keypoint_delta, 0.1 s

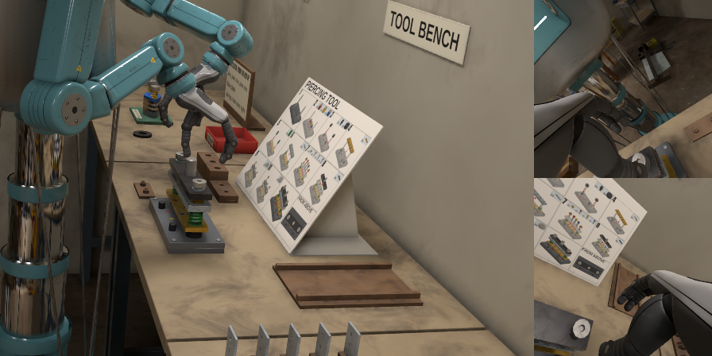R -67 482 1612, 0 100 1, 100 0 -6, 59, tips 15 10 124, 24 84 125, 7 84 126. L -137 480 1847, 0 100 0, 89 0 45, 58, tips 15 -10 125, 24 -83 126, 6 -84 125. Base. Camera 1520, 4 31 95, 99 -12 0

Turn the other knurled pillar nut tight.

R507480475496500499504500498t500499500i500501500m500501500 L493479526502501501494500497t500501500i500499500m500499500 B500500500
